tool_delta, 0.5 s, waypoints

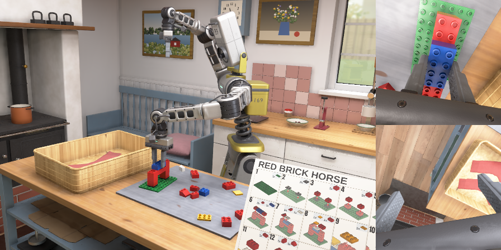R -104 82 1854, 0 100 0, 5 0 -100, 110. L -107 519 1380, 0 100 1, -89 -1 46, 30. Base. Camera 618, 1 24 97, 100 -3 0

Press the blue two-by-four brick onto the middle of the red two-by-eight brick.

R500500500 L501497511501500500470 B500500500
